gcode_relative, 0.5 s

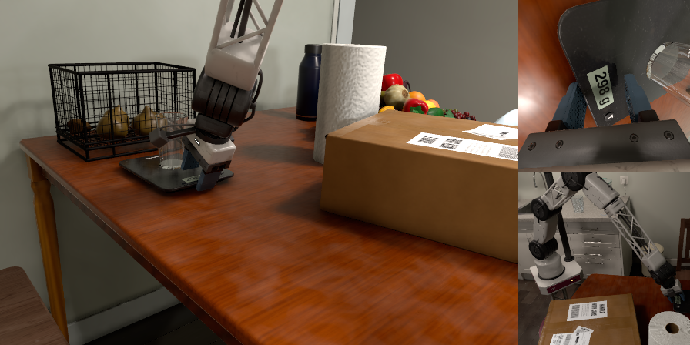R 833 469 779, 32 32 -89, 63 63 45, 51. Camera 47 300 1052, 95 6 -32, 7 -100 4

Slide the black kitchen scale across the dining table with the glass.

G91 G1 X-30.6 Y-29.9 Z37.6 A-4.5 B4.5 C-0.1 S90.8
